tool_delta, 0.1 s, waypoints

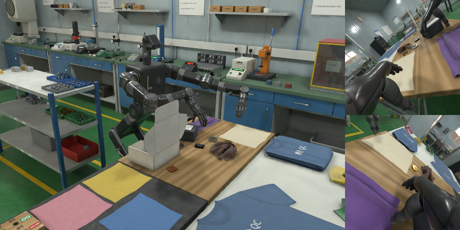R 193 782 1860, -1 100 0, 77 1 -64, 90, tips 15 -5 125, 21 100 126, 4 100 125, -13 101 122, -27 98 105. L 487 780 1973, -13 94 -33, 28 35 89, 96, tips 15 10 123, 21 -102 126, 4 -104 125, -13 -104 122, -28 -102 103. Base. Camera 1659, 0 36 93, 100 -1 0

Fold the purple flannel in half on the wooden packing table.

R501482510501501501466t500519500i500481500m500480500r500481500l500480504 L499501500500500500500t500500500i500499500r500500500l500500500 B500500500
